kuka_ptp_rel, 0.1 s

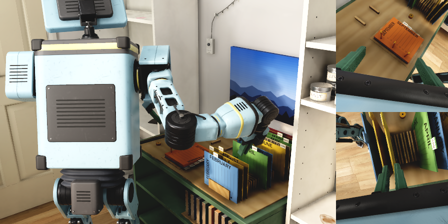R joints -57 12 85 110 -81 97 87, -62 -567 199, 33 27 -90, 61 -79 -1, 12. L joints 82 -6 -86 74 -85 54 -45, 356 -246 177, -30 -65 -70, -91 41 1, 110. Torso joints 478. Base. Camera -1315 -407 817, 94 8 -34, 8 -100 -4

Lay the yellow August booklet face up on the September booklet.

R: PTP_REL {A1 -0.06, A2 -0.18, A3 0.09, A4 0.38, A5 -0.14, A6 -0.11, A7 -0.14}
